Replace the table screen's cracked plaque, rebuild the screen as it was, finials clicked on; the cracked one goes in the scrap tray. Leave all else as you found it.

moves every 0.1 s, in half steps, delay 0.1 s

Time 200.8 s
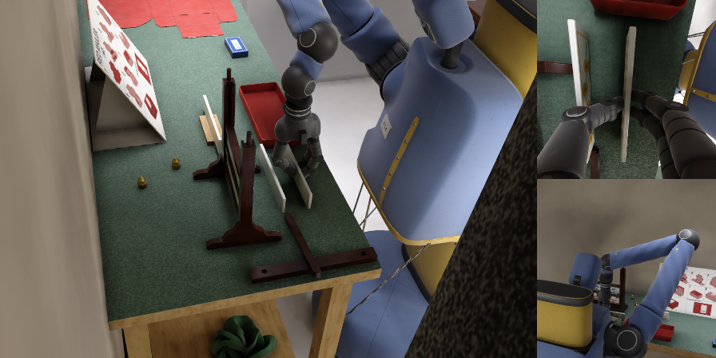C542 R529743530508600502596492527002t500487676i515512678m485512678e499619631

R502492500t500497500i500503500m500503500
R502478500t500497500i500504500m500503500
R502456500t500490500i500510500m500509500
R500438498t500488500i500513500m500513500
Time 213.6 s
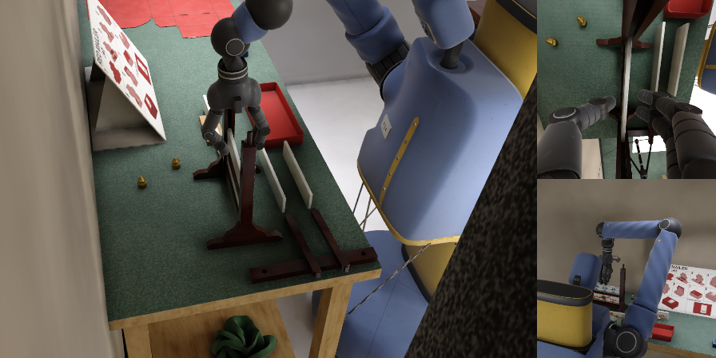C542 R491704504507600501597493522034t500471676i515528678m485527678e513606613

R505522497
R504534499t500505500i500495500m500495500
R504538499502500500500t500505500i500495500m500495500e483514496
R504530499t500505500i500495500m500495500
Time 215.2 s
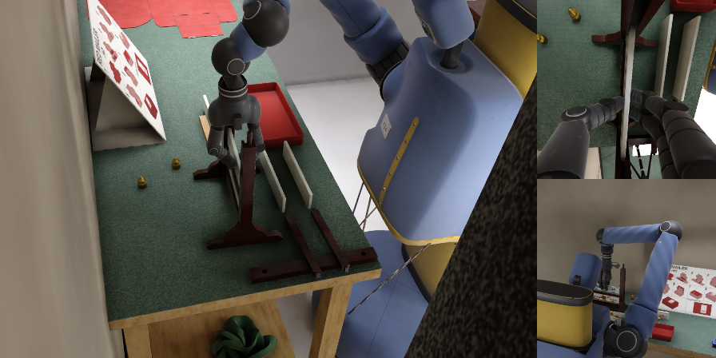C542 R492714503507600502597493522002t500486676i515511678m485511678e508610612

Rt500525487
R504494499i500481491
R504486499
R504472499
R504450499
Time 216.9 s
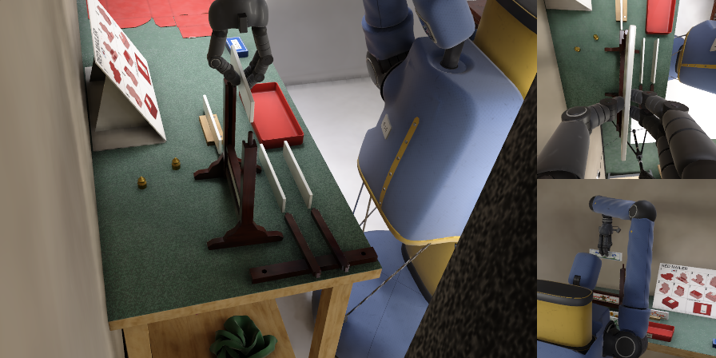C542 R493659504507600501597493522001t500487676i515511678m485511678e554584599

R546514520500498502500e483500551
R555540526e452510577
R564558530e436518587
R569570533500498498500e428526586
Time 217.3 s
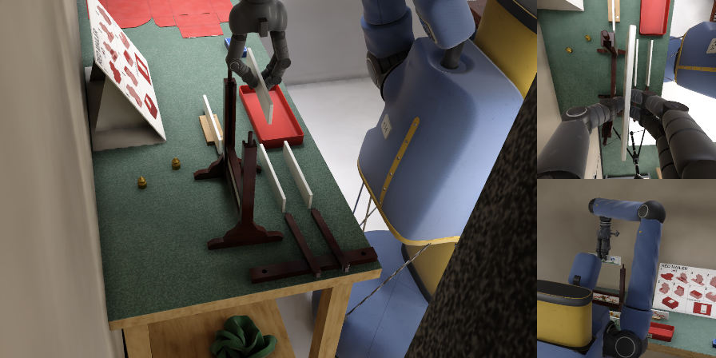C542 R503665508506600502597494522001t500487676i515511678m485511678e552584609

R569576531e421534576
R565580532e414544565
R561582531500498498500
R559584532
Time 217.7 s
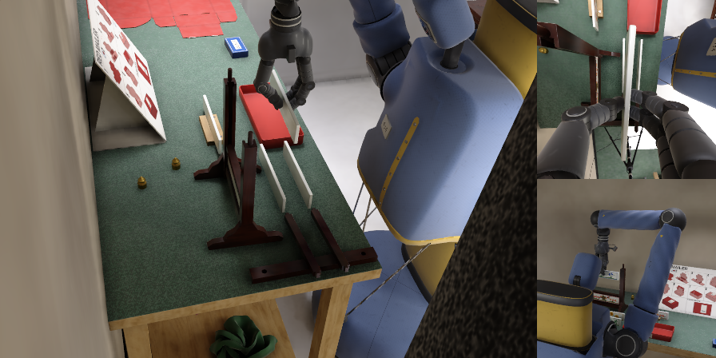C542 R517683516506600502597494524001t500487676i515511678m485511678e536591626

R557584532500498498500
R555586533e446538531
R553588533502498498500
R550588532
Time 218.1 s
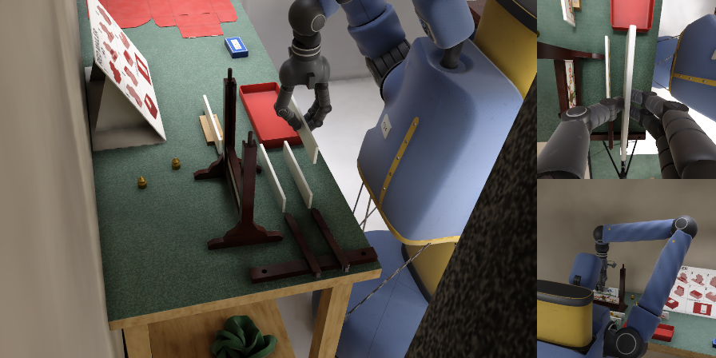C542 R529702523506600502597494525001t500487676i515511678m485511678e522600635

R548590530500496498500
R544588531m500479490e455538508
R542582531e462534503
R535572527e465530498
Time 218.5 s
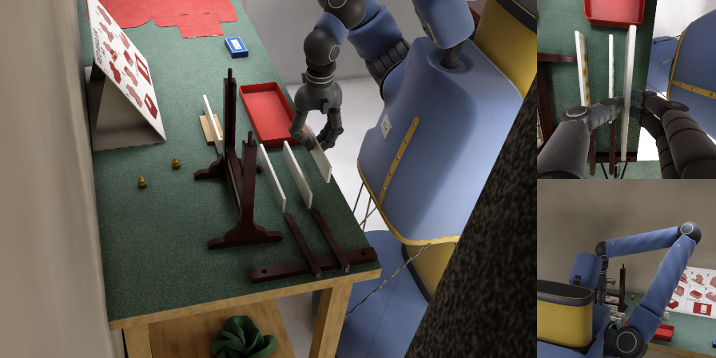C542 R540723530507600502596493527001t500487676i515511678m485511678e512608637

R525562521500498500500e470526495
R518548514e476522495
R512534509e481518496
R507522505e487512497
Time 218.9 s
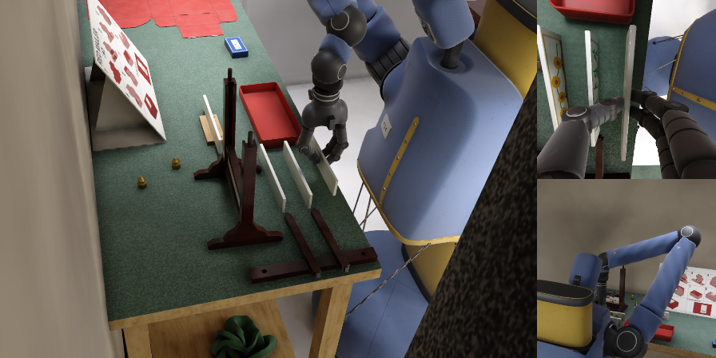C542 R545736535506600502596493528001t500487676i515511678m485511678e506613635

R504514499e489510496
R502506498e492508500
Re497504503
hold
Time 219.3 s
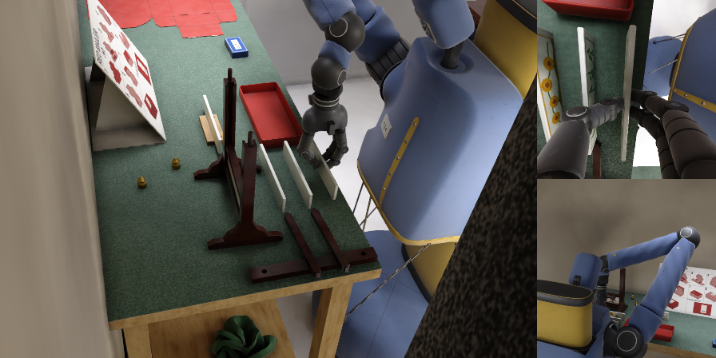C542 R545739535507600502596493528001t500487676i515511678m485511678e504615633

hold
R504500499
R503504497500500498500
R503506497
R502506498500502498500
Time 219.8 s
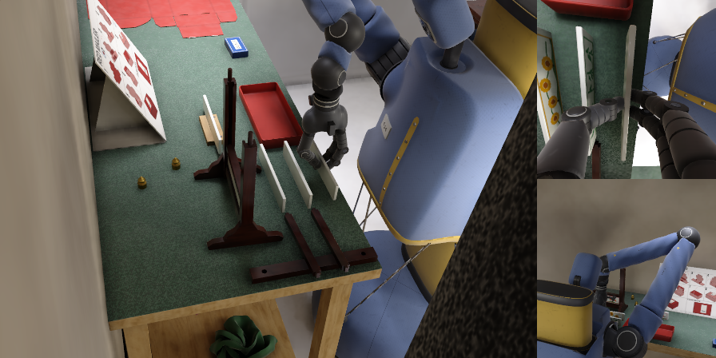C542 R545739535507600502596493528001t500487676i515511678m485511678e503615633

R503506497
R503508497
R503506497
R502504500
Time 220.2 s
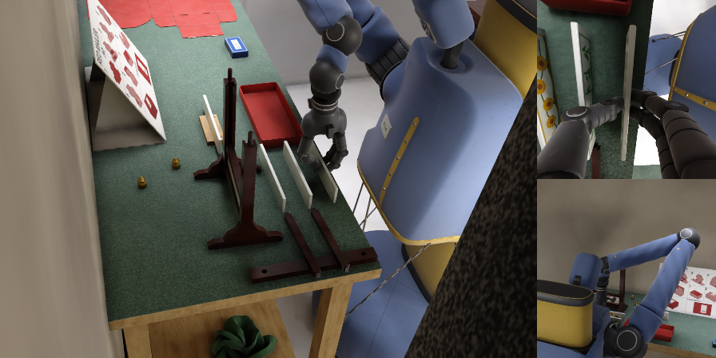C542 R545742535508600501596492527001t500487676i515511678m485511678e501617632

R502502500
R502502500
R502498500
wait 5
R502500498t500514494i500489496m500488495
Rt500501500i500499500m500499500
Rt500499500i500501500m500501500
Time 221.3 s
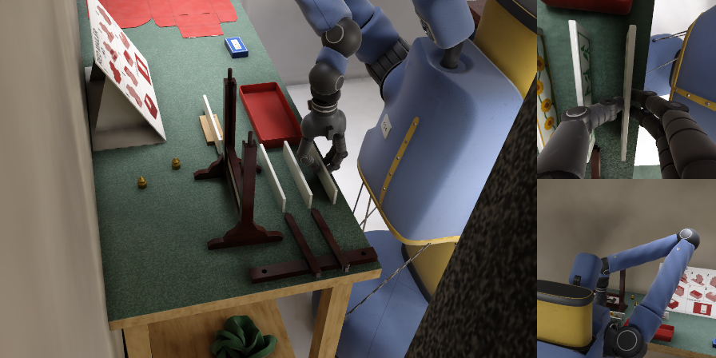C542 R545743535508600501596492527003t500486676i515512678m485511678e501617632

Rt500498500i500503500m500503500
R502492500t500497499i500503499m500503499
R504480499t500493500i500507500m500508500
R504460499t500486500i500514500m500514500
R502444498t500489500
